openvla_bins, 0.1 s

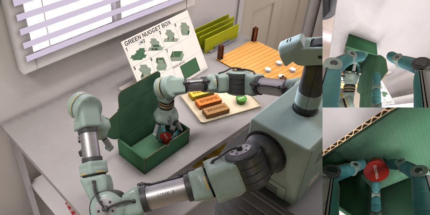R 18 111 1666, 0 78 63, -96 -17 20, 45, tips 0 -30 146, 26 15 146, -27 15 146. L -194 106 1371, 7 45 89, -97 23 -4, 45, tips 0 30 146, 27 -15 147, -26 -15 147. Base. Camera 1164, 0 -78 -63

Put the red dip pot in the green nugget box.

128 128 128 128 128 128 89 128 127 128 129 129 128 128 128 128 128 128 128 128 128 128 80 128 128 128 128 128 128 128 128 128 128 128 128
